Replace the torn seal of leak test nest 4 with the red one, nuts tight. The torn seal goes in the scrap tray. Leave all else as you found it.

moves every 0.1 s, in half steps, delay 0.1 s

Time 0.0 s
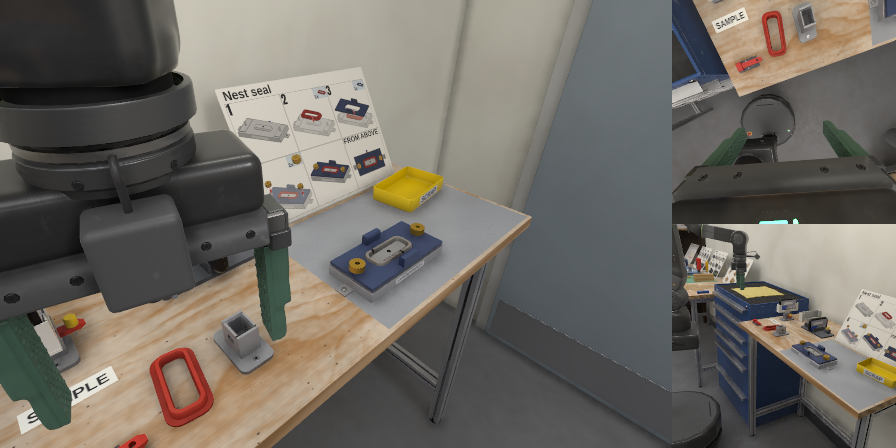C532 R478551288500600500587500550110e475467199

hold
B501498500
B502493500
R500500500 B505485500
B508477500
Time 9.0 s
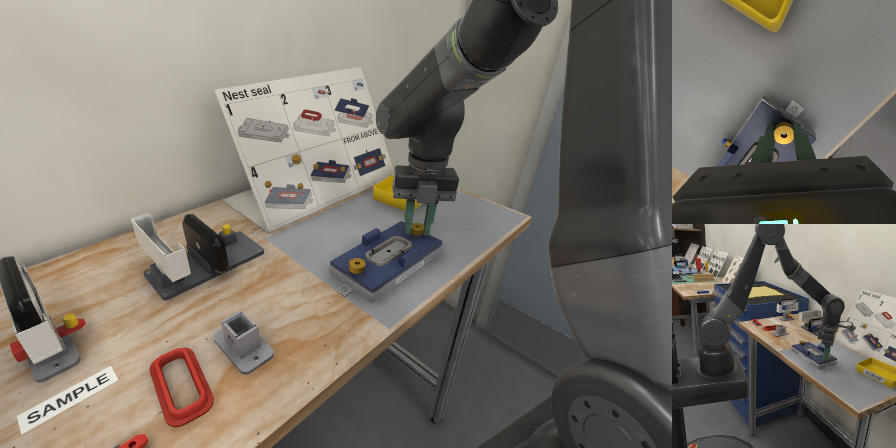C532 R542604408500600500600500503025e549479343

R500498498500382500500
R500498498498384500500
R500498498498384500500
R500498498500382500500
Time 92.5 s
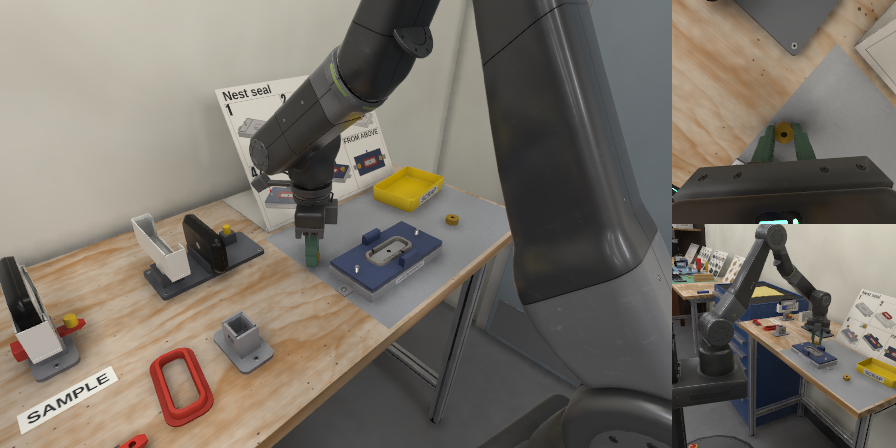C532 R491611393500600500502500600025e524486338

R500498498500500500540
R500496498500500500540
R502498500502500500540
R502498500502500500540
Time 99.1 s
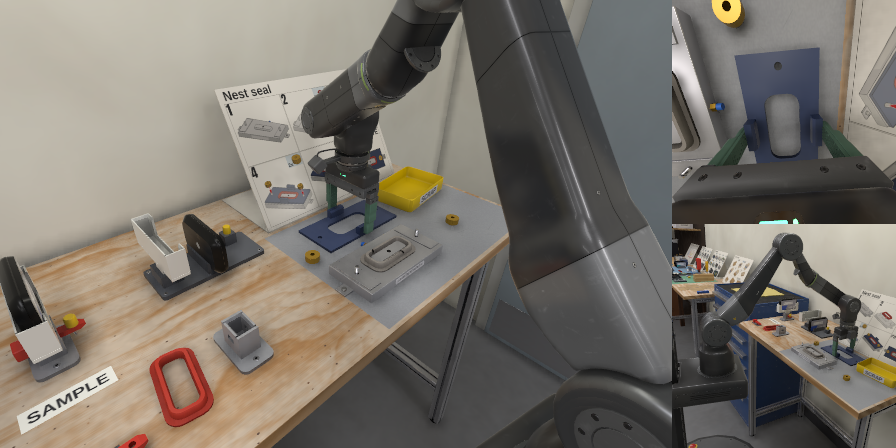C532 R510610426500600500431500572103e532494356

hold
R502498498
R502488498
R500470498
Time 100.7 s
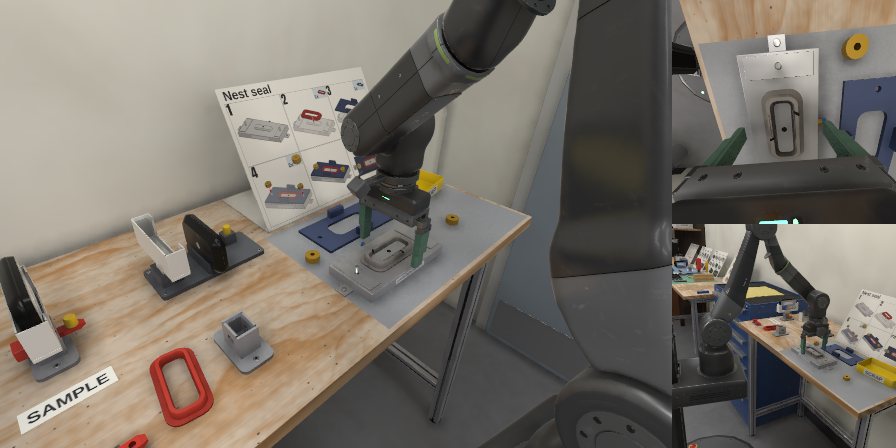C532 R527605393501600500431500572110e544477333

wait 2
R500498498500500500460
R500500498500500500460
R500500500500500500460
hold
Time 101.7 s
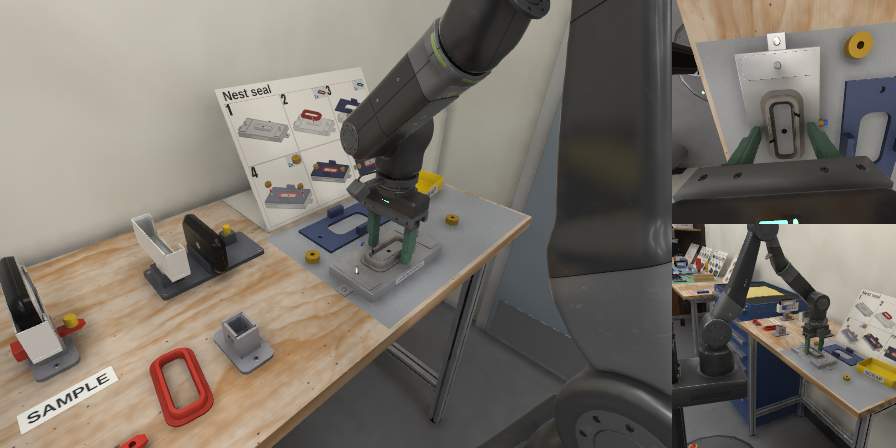C532 R527606393501600500431501572055e543477334

R500500498500500500490
R500500498500500500490
R500492498500500500490
R500478498
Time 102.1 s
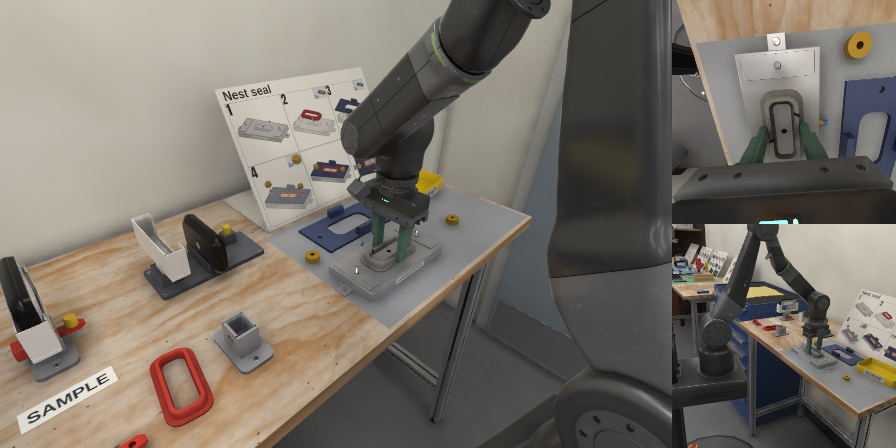C532 R527606393500600500431501572044e543477334

R506464513
R513454541502498500500
R522460569500496500500
R528478592500494500500
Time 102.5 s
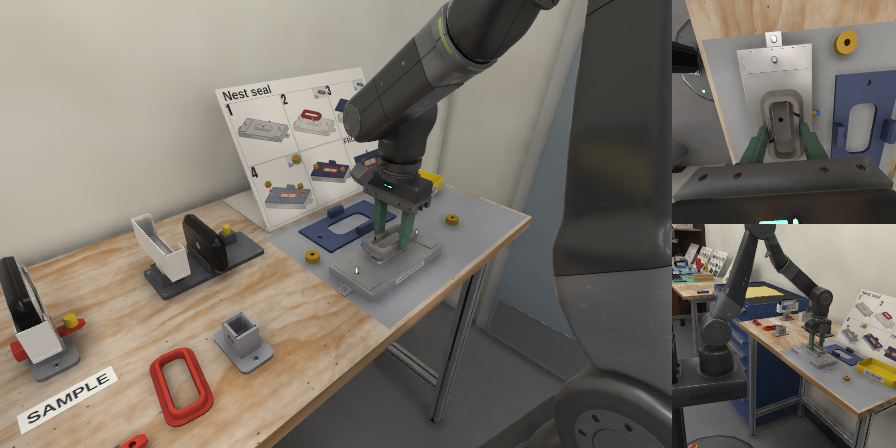C532 R527600395500600500430500572044e546476333

R532496605500494500500
R532500605500496500500
R532500605502496500500
R534498606502494498500
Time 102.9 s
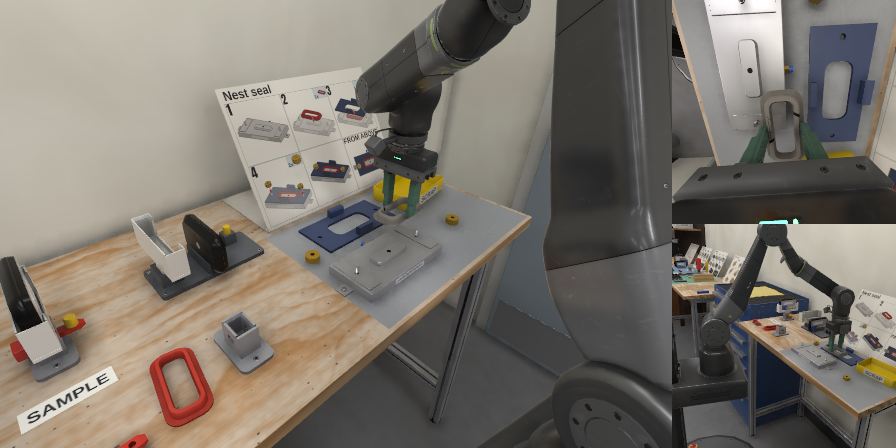C532 R534596419500600499427501569044e547482346

R534498606502494498500
R532500605502494500500
R532500603
R532502603502496500500
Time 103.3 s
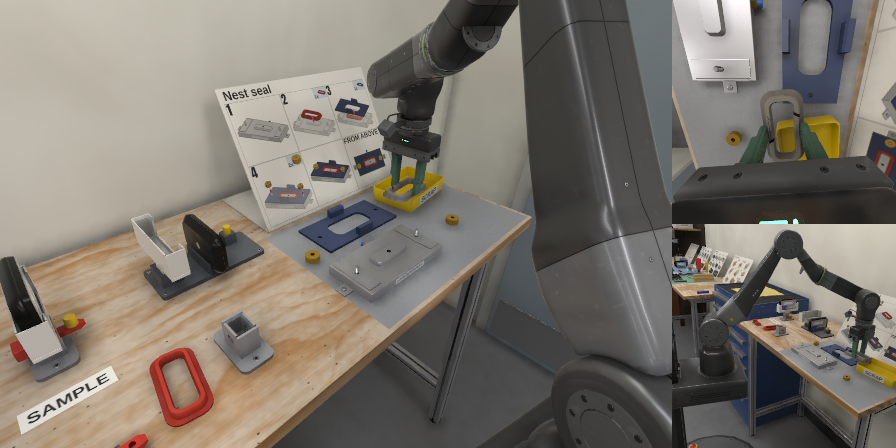C532 R541596442500600500424500565044e548492362

R526508590502494500500
R519518564500494500500
R510516534
R504508513
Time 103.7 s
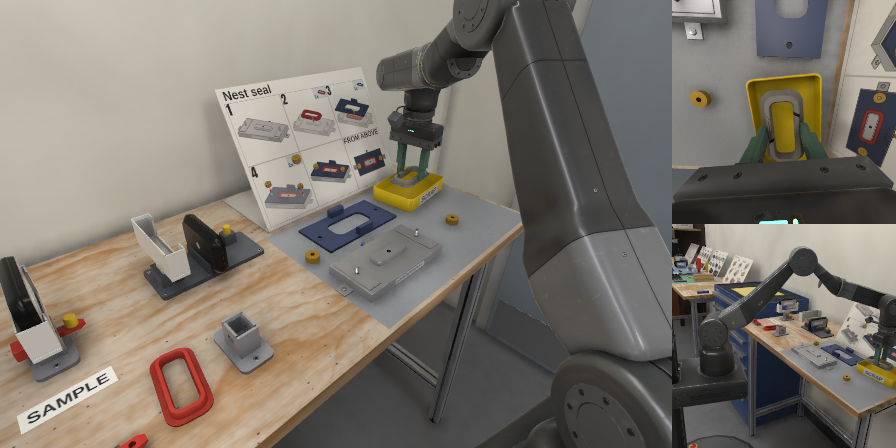C532 R547599462500600499422500562044e550505376

hold
hold
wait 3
R496498497
hold
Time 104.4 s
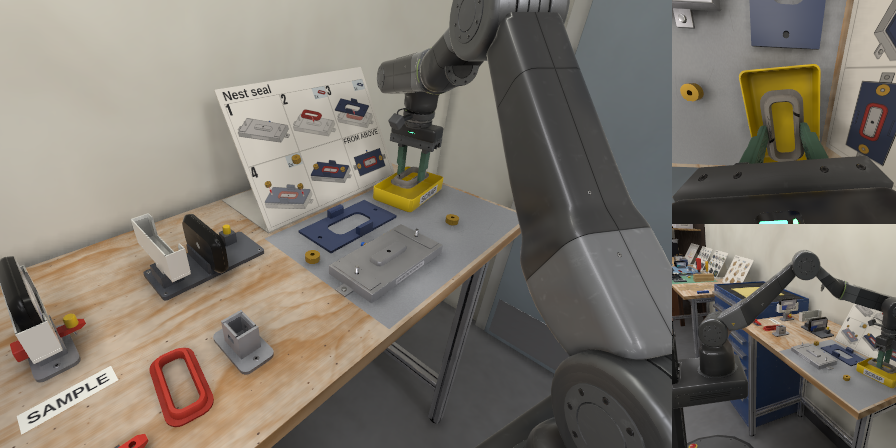C532 R548600464500600500422500562044e550507377

hold
hold
R501518496
R501538496
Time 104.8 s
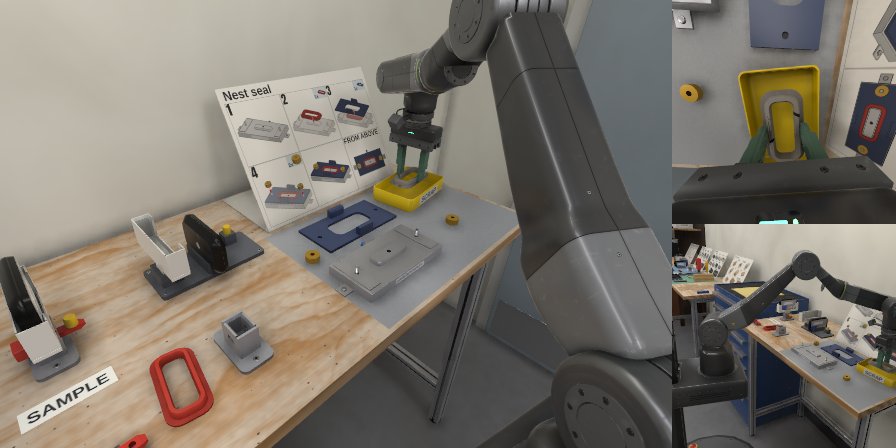C532 R547600464500600500422500562044e550507377

R500540498
R500530500502500500500
R500520498
R501512496
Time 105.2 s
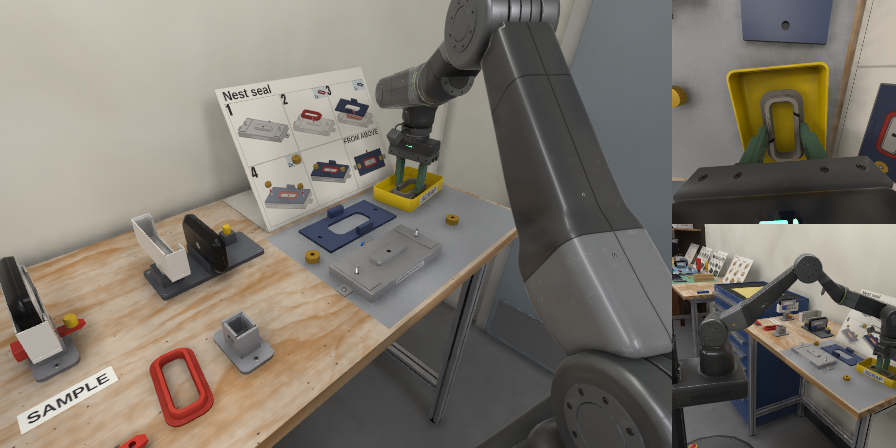C532 R548609464500600500422500562044e549510380

hold
R498500498
hold
hold
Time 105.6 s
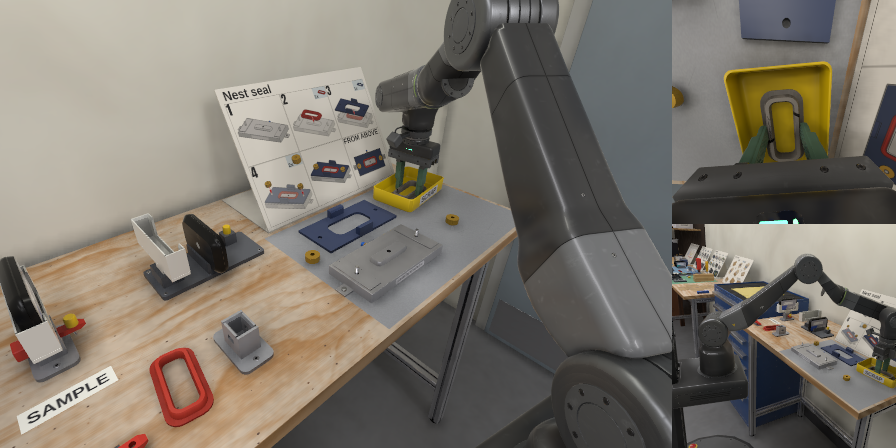C532 R548610464500600500422500562044e549511380

R500500498500500500513
hold
hold
hold
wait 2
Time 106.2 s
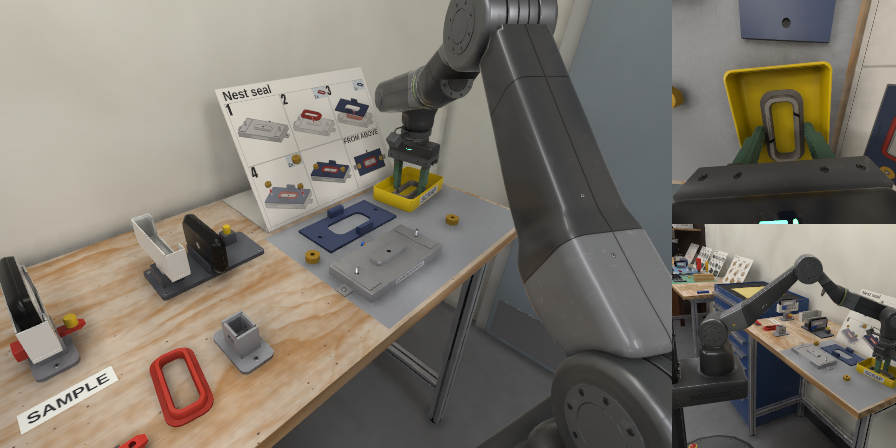C532 R548610464500600500422500562057e549511380

R498482498
R498452498
R487434481500496500500
R469438450500488500500
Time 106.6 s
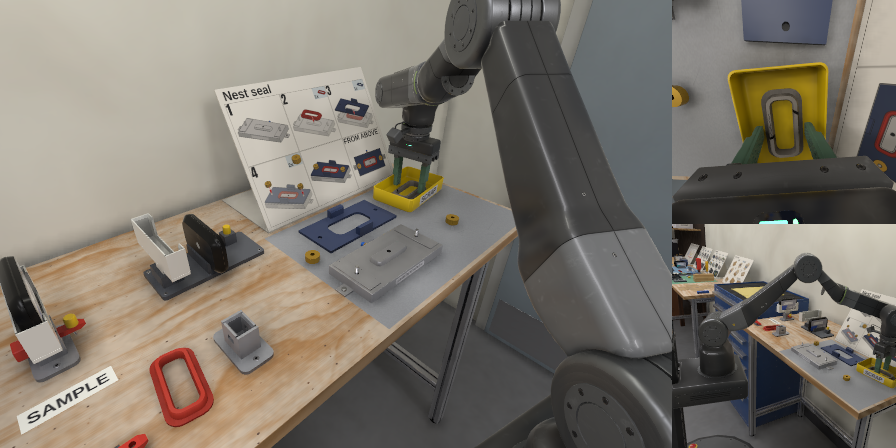C532 R548606464500600500422500562057e549509379

R449456426500482500500
R439474414500480500500
R437488409500480500500
R438494407500478500500
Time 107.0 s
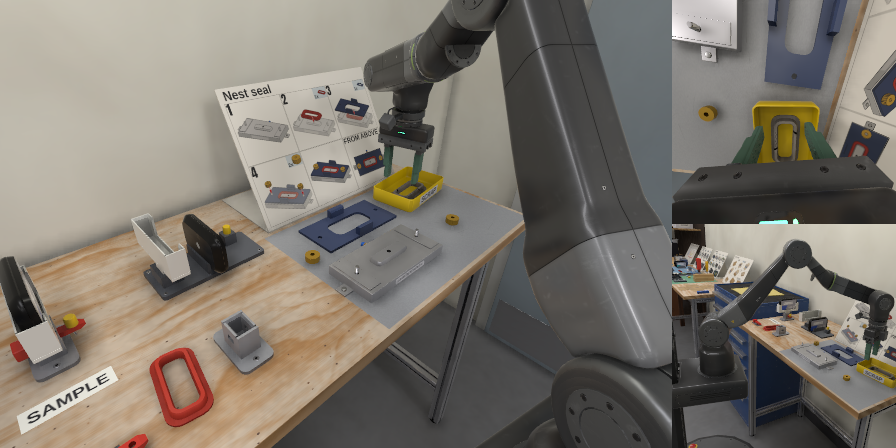C532 R538596450500600500415500553057e546497367

R438496407500478500500
R437498409500478500500
R437498409498478500500
R437498409498476502500
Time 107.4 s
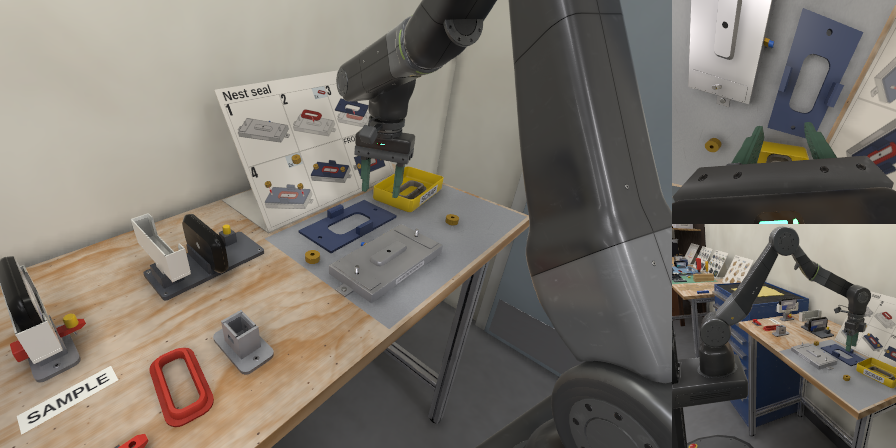C532 R524595430500600501407500538057e541487353

R440498408500476502500
R440498408500476500500
R437498409500476500500
R437500409498476500500
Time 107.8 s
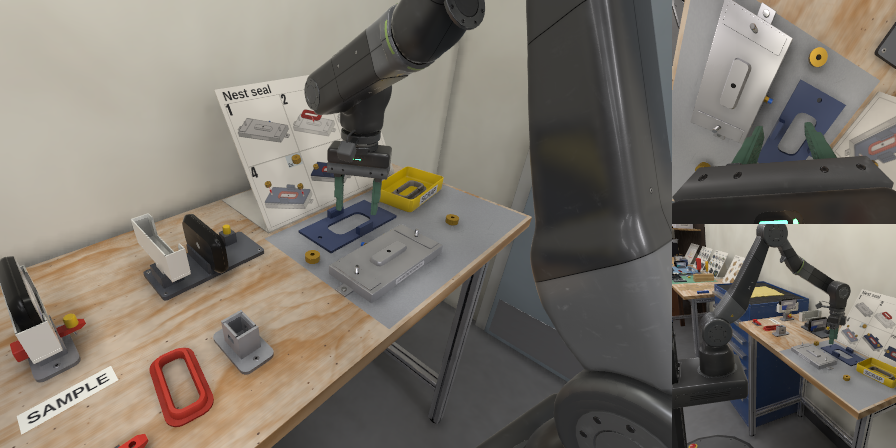C532 R512595413500600501403500523057e537482340

R439500410498476500500
R439498410500476502500
R439498410500476502500
R439498410500476500500
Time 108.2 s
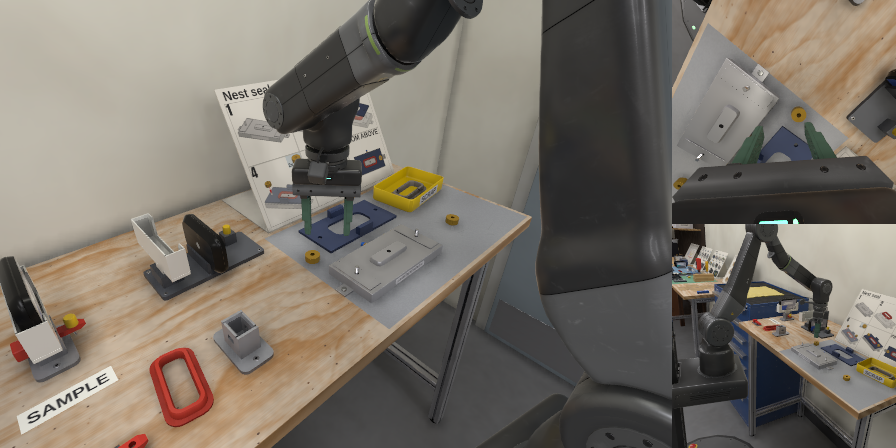C532 R496595391500600501400500502057e534478329

R439498410498476500500
R439498410498476502500
R439500410500476502500
R439500410500476502500
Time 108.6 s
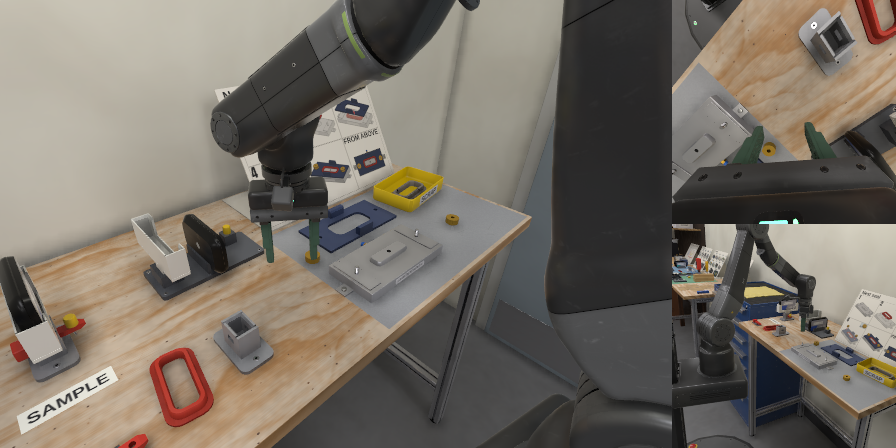C532 R484595373501600500401501486057e531476319

R439498410498478502500
R439498410498478500500
R439498410500478500500
R437498411500478502500
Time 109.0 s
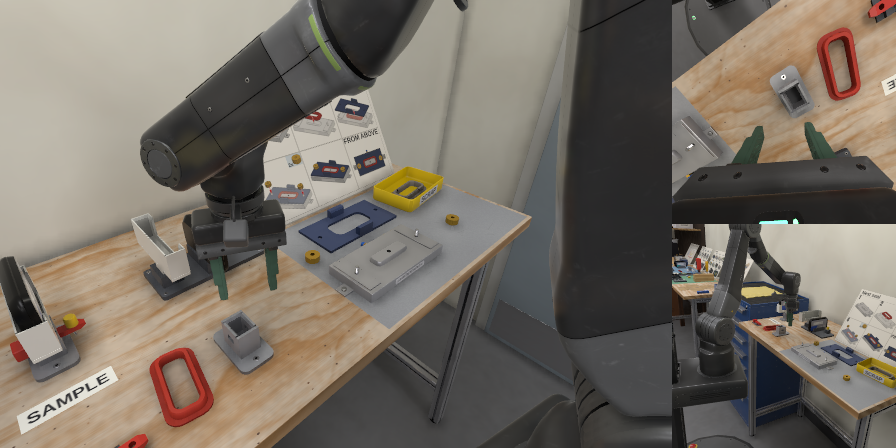C532 R469595351501600500406501466057e526476311

R440508414498478502500
R444526417498480500500
R455538435500480502500
R476546463500480502500
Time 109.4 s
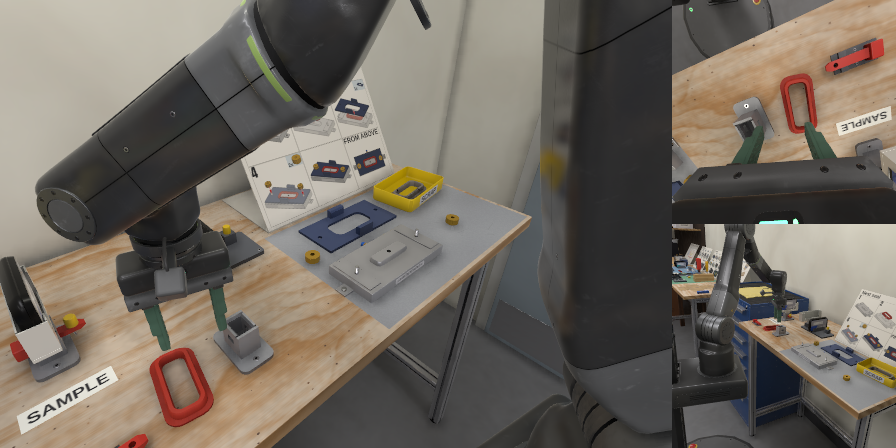C532 R457597334500600500412501453057e519478303

R492536486498486502500
R498518498
hold
R504498501500500500500
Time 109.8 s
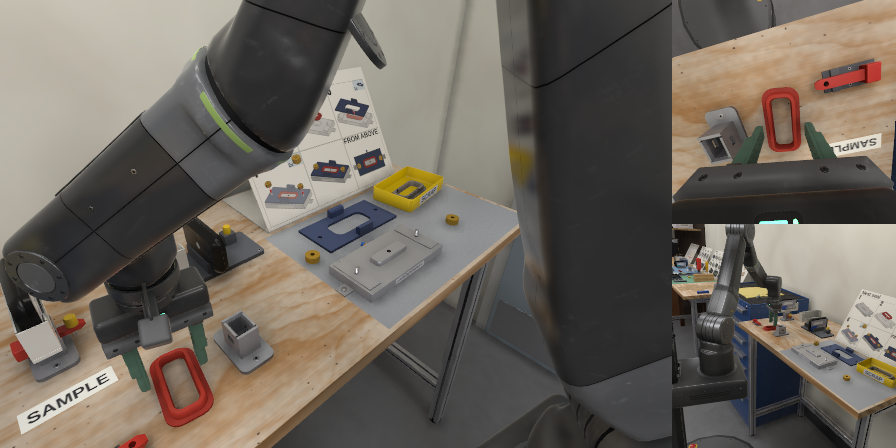C532 R452605327500600500418500443057e513482302

hold
R502504498
R502516498
R502524500
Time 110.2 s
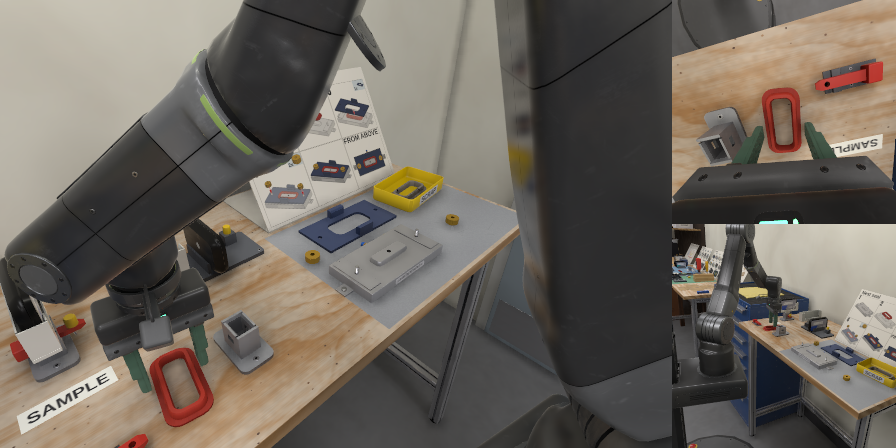C532 R452606327500600500418500443057e513482302

R502522500
R502516500
hold
hold
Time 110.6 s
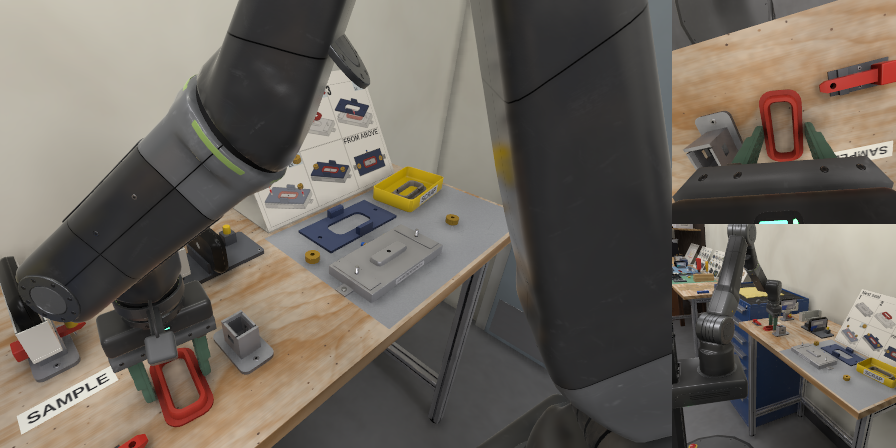C532 R452611327500600500418500443057e510484302

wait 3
R504498501
R506498503
hold
R502500500
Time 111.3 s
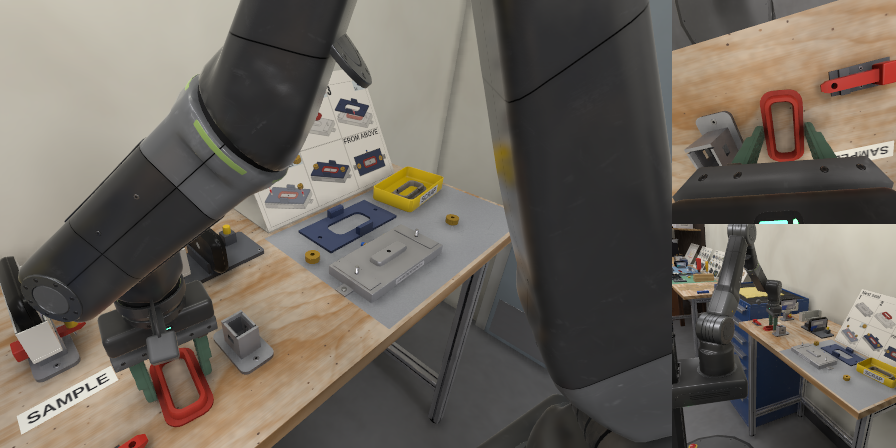C532 R452611327500600500418500443057e510484303

hold
R502498498500500500497
R502498500500500500496
hold
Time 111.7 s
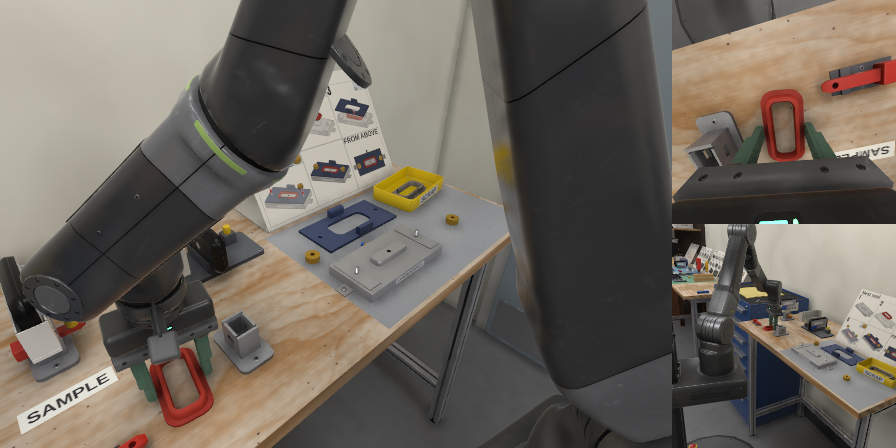C532 R452611327500600500418500443057e510484303

hold
R502498498500500500497
hold
R502498500500500500497
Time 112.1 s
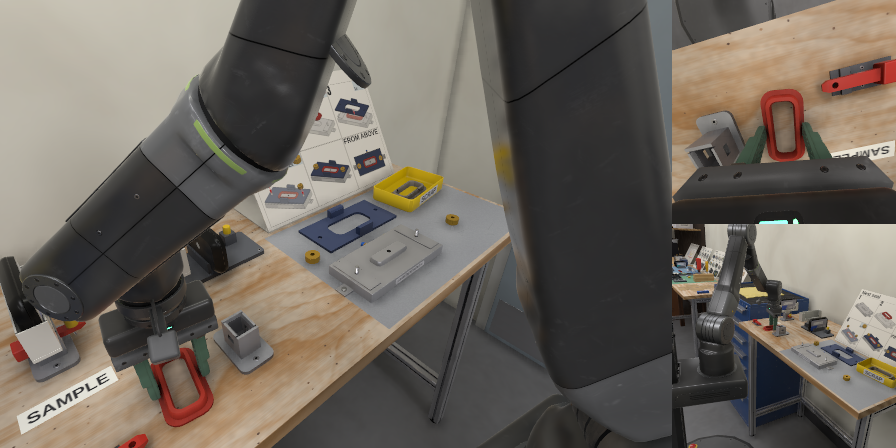C532 R452611327500600500418500443050e510484303

hold
R502500500500500500497
hold
hold
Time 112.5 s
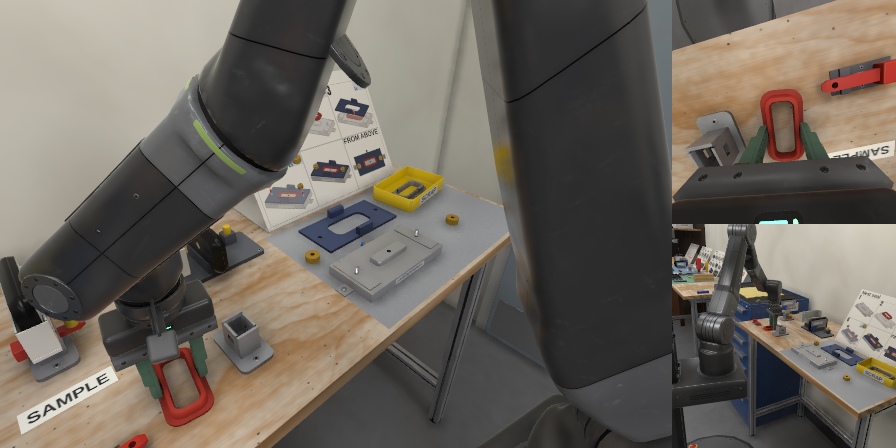C532 R452611327500600500418500443045e510484303

R502500498500500500497
hold
hold
R502500500
R502498500
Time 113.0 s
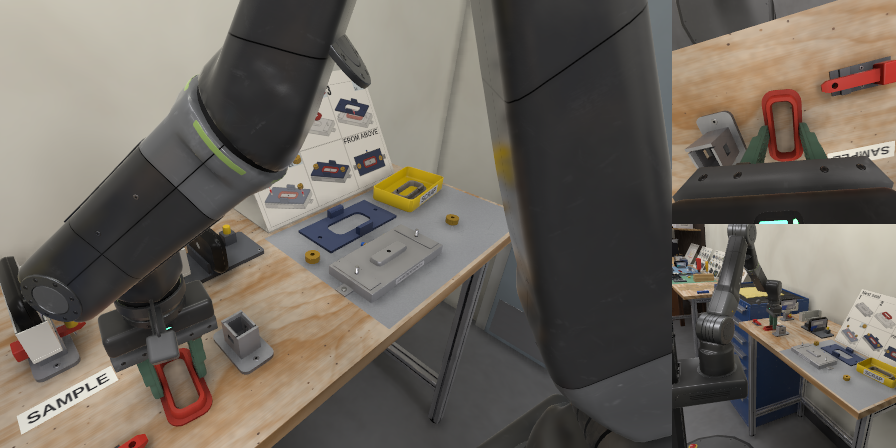C532 R452611327500600500418500443042e510484303

R502488500
R502476500
R502458500
R506444503500502502500
R527440521500514500500
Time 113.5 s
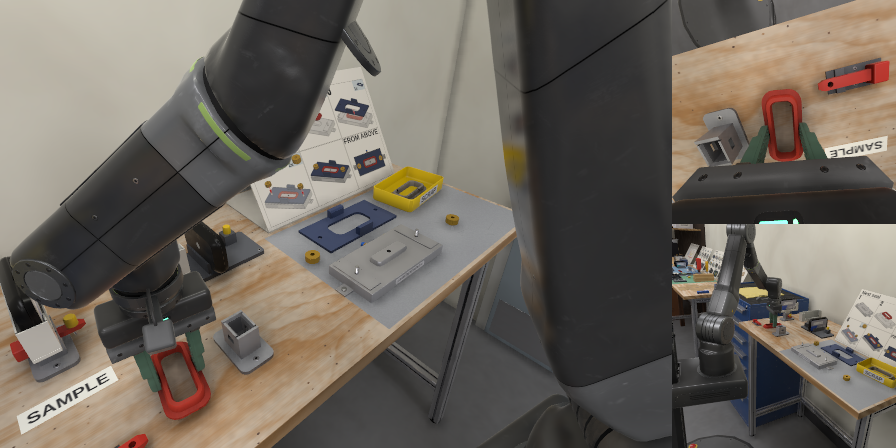C532 R452606327500600500418500443042e513482302

R551446542500528500500
R568466559500538500500
R579488567500540500500
R583500570500540500500
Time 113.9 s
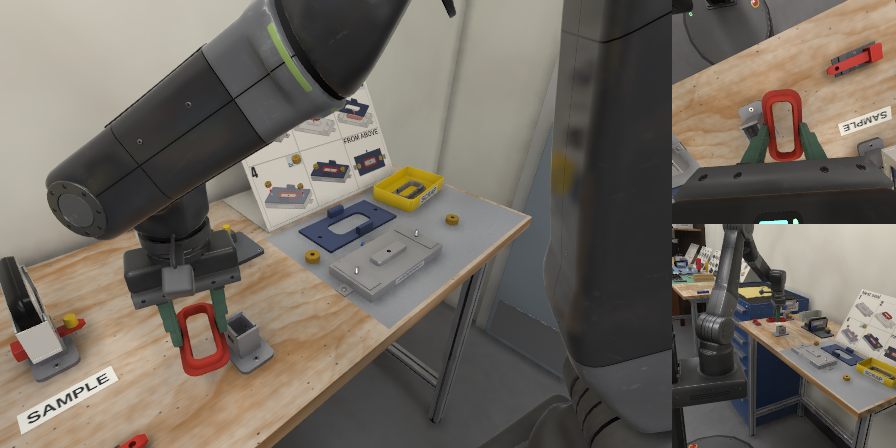C532 R462595335500600500409500459042e525476304

R582500572500542498500
R582498572502544498500
R582498572502544500500
R584498572500544500500
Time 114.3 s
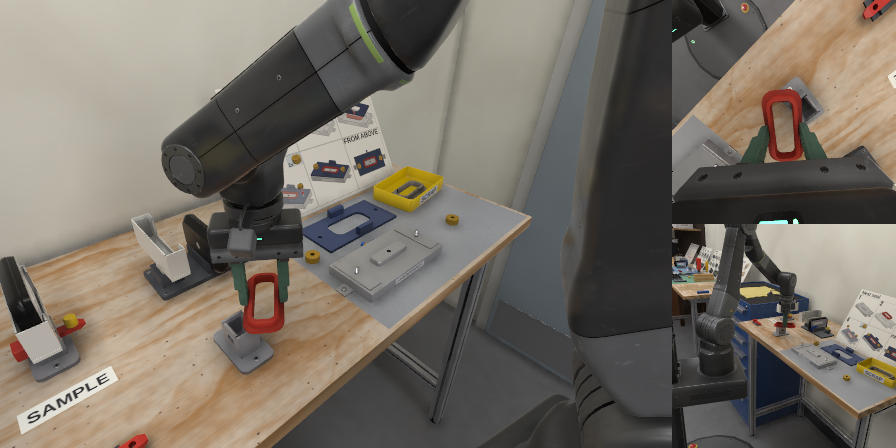C532 R477595349500600500401500486042e533473310

R584500572500544498500
R582500572502544498500
R583500570502544498500
R583500570500544498500
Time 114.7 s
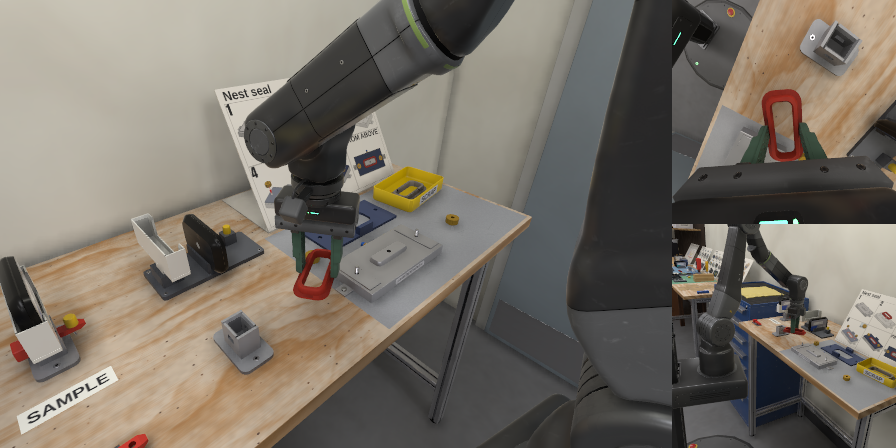C532 R497595367500600500403500524042e540472315

R580500572500542500500
R580500574502542500500
R580504572502540498500
R572520562500538498500
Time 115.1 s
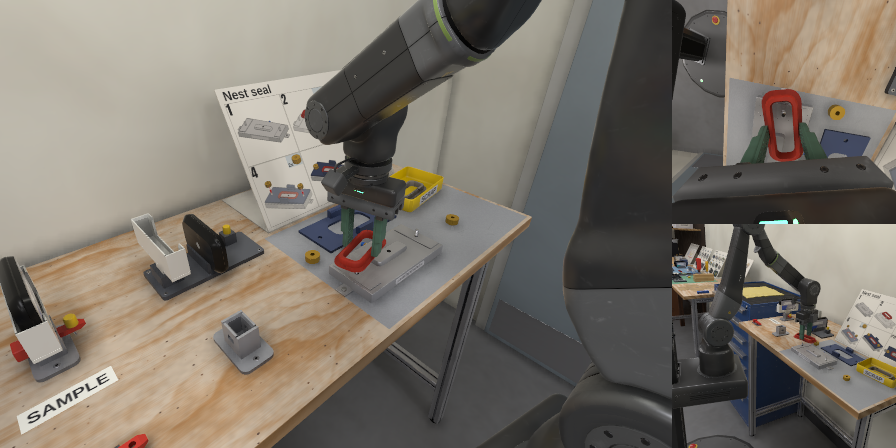C532 R515595382499600500416499554042e545473322

R556534549500534498500
R530532528500520498500
R509522508
R500510498
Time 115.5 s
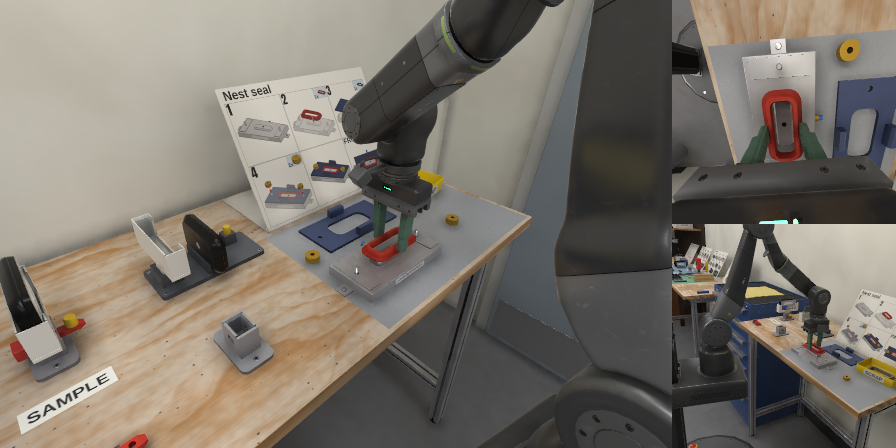C532 R527601393500600499430500572042e546475331

R500502498
hold
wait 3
R501498496
hold
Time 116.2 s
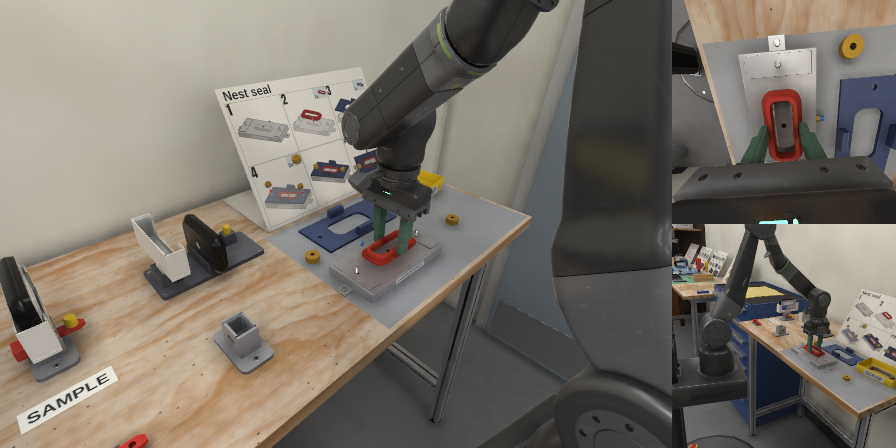C532 R527602393500600500430500572042e545476332

R500500498
hold
hold
R500502498
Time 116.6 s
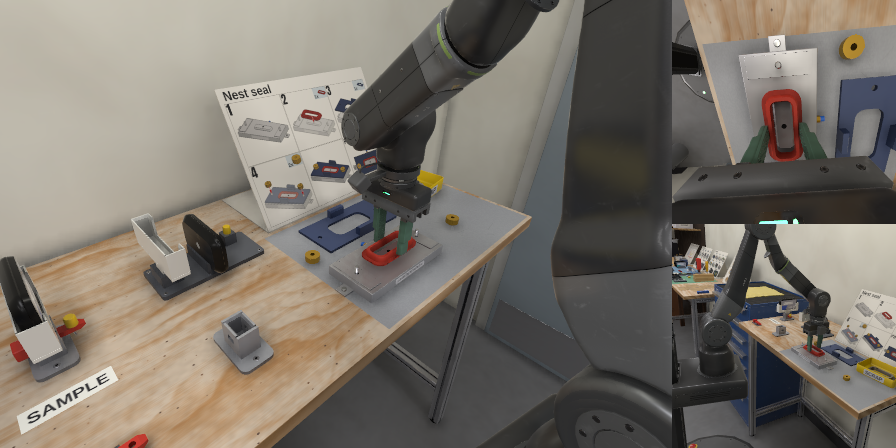C532 R527602393500600500430500572042e545476332

R500506498
R500510498
R500512498
R500512498
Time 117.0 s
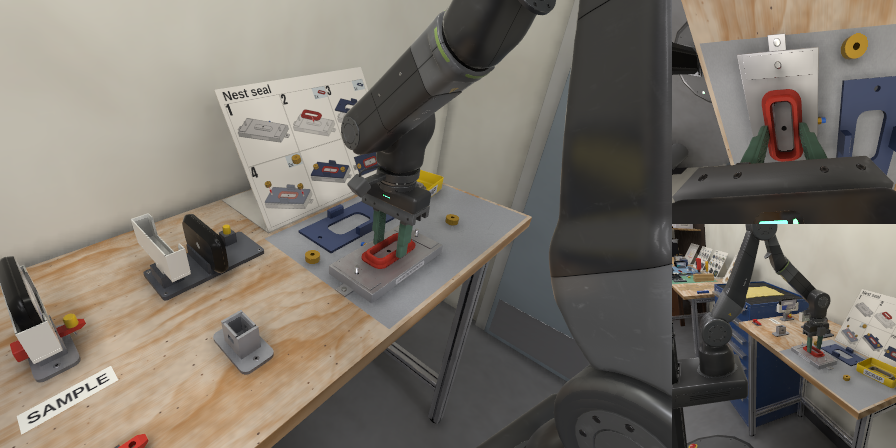C532 R527604393500600500430501572042e544476333

R500512498
R500510498
R500510498500500500500
hold
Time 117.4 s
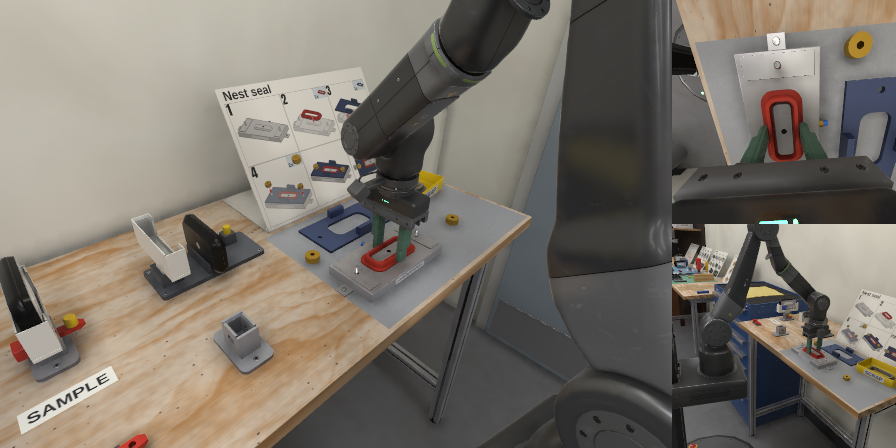C532 R527606393500600500431500572043e543477335

R502502498500500500496
R502502498500500500540
R502502498500500500540
R502502498500500500540
R500502500500500500540
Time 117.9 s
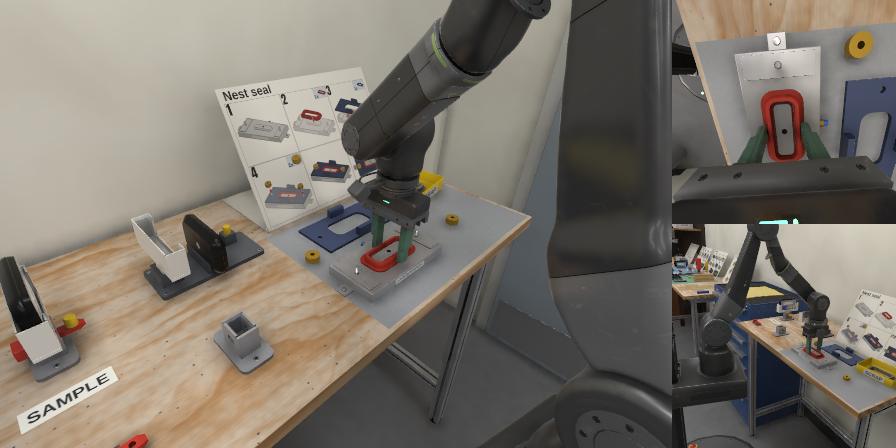C532 R527606392500600500431500572059e543477335

R498502502500500500540
hold
hold
hold
R500496498
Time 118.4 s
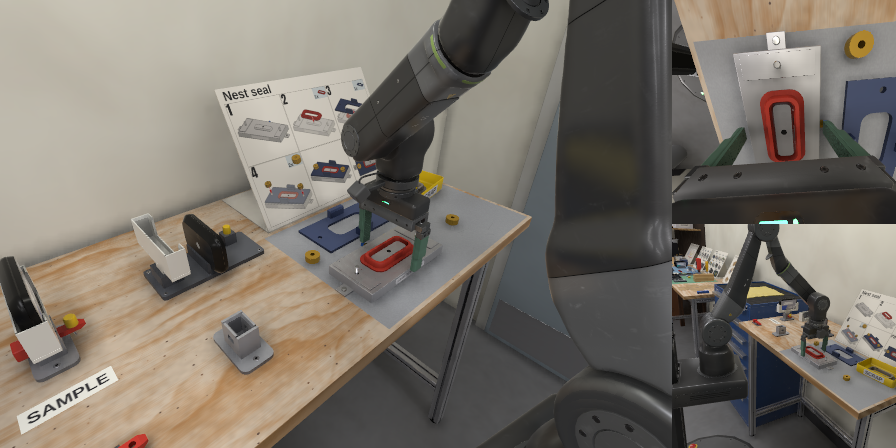C532 R527607393500600500431500572110e543477335

R500480498
R500462502
R490454523
R477458547
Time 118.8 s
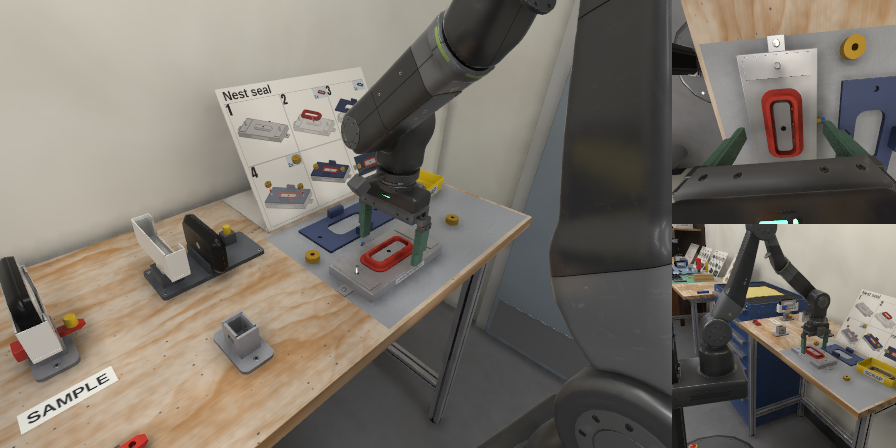C532 R527602393500600500431500572110e545476332

R465474567
R460490576
R457500580
R459502578
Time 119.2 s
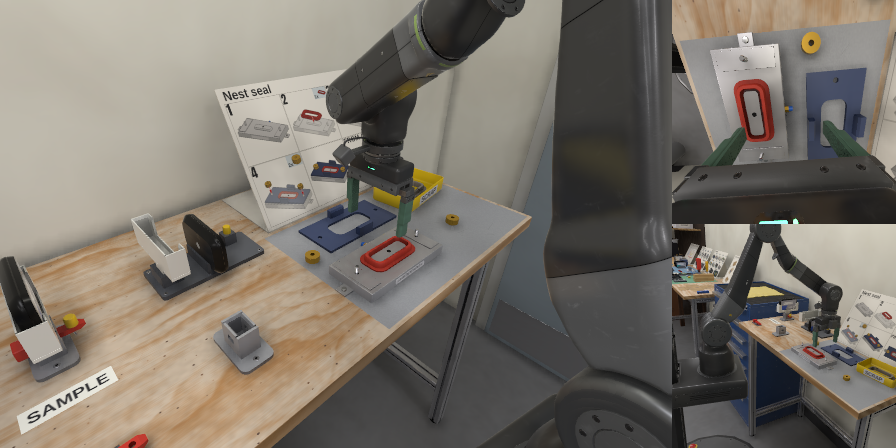C532 R520596406500600500431500572110e542479338

R462506576
R465514569
R478524543
R491530519
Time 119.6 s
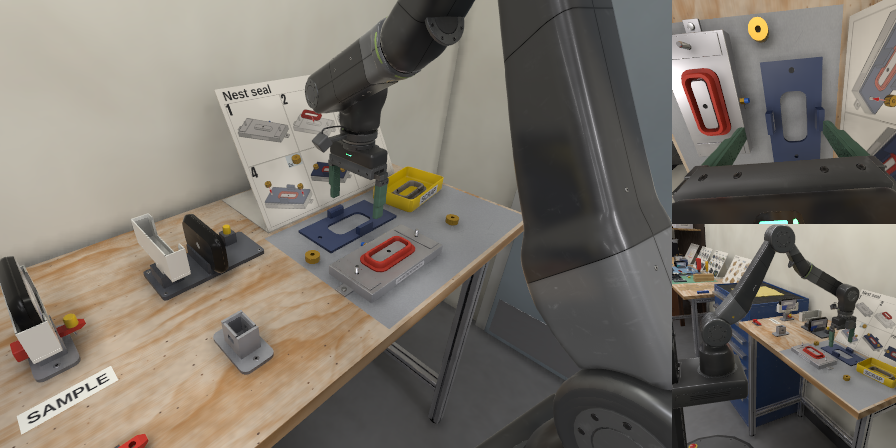C532 R512598422500600499430501572110e535488350

R497518504
hold
hold
hold
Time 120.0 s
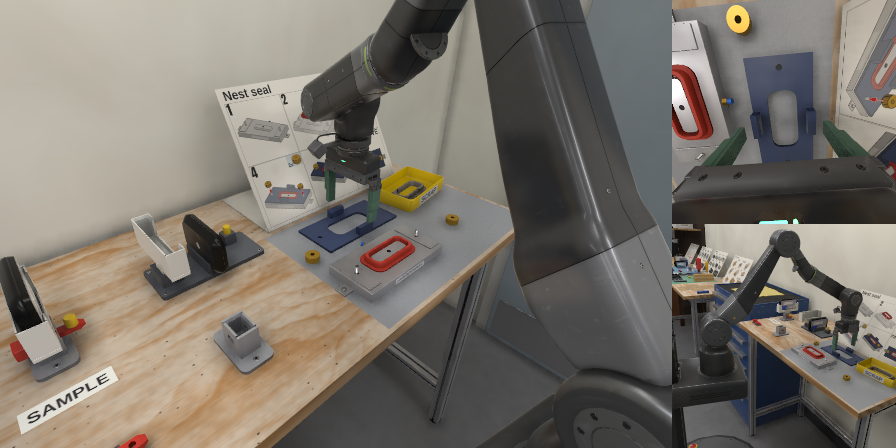C532 R510602426500600500431500572110e533491354

R500512498
R500524498
R500526498
R502524498
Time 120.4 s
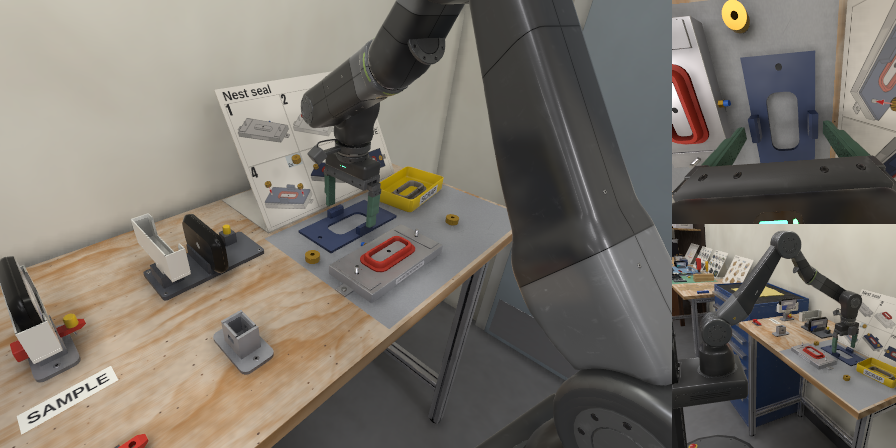C532 R509606426500600500431500572110e533492355

R502520498
R500514498
R500506498
hold
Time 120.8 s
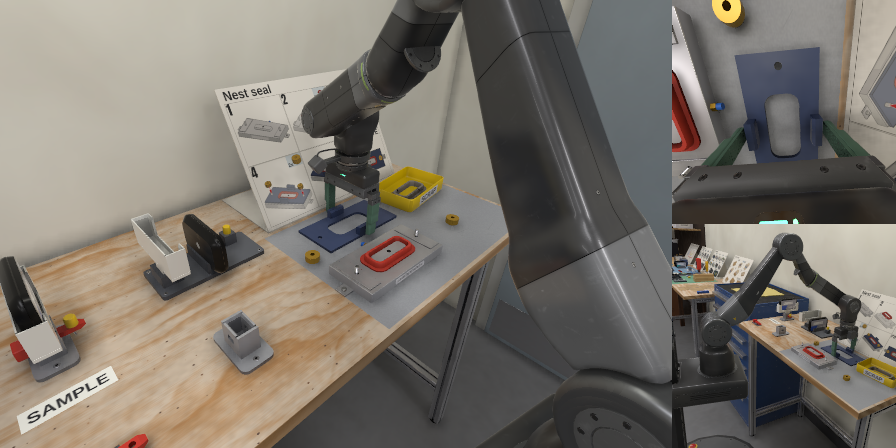C532 R510610426500600500431500572110e532494356

hold
R500498498500500500460
R500498498500500500460
R500498498502500500460
hold
R500498498500500500490
